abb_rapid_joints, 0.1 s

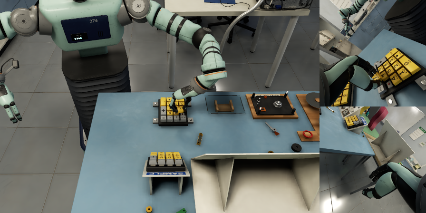R joints 49 90 -23 128 94 -76 62, 494 -268 929, 4 2 -100, 95 30 4, 32, tips 13 17 105, 18 62 105, 3 62 106. L joints 59 64 -27 81 145 -110 -36, 544 293 866, 0 -4 -100, 9 99 -4, 17, tips 13 -24 104, 17 -53 105, 3 -53 105. Torso joints 151. Base. Camera 1173 62 1575, -67 16 -72, 24 97 0
T_ROB_R: MoveAbsJ [49.2,89.6,-23.5,128.5,94.2,-75.6,61.6], vmax, fine, tool0;
T_ROB_R: g_MoveTo 32.1;
T_ROB_R: Set_thumb [12.9,17.0,104.9];
T_ROB_R: Set_index [17.5,61.7,105.4];
T_ROB_R: Set_middle [3.1,61.7,105.5];
T_ROB_L: MoveAbsJ [58.7,64.3,-27.3,80.6,145.2,-109.9,-35.6], vmax, fine, tool0;
T_ROB_L: g_MoveTo 16.5;
T_ROB_L: Set_thumb [13.0,-23.6,104.2];
T_ROB_L: Set_index [17.3,-52.9,105.0];
T_ROB_L: Set_middle [3.4,-52.5,104.9];
Set_torso [150.6];
Set_base [0.0,0.0,0.0];

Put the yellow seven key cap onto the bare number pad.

T_ROB_R: Set_thumb [13.0,16.7,104.9];
T_ROB_R: Set_index [17.5,62.2,105.4];
T_ROB_R: Set_middle [3.1,61.3,105.4];
T_ROB_L: MoveAbsJ [59.1,64.0,-28.8,77.0,149.9,-116.7,-40.5], vmax, fine, tool0;
T_ROB_L: g_MoveTo 1.7;
T_ROB_L: Set_thumb [13.7,-33.4,101.5];
T_ROB_L: Set_index [17.5,-47.4,103.3];
T_ROB_L: Set_middle [3.8,-48.9,103.5];
Set_base [0.0,-0.1,0.0];
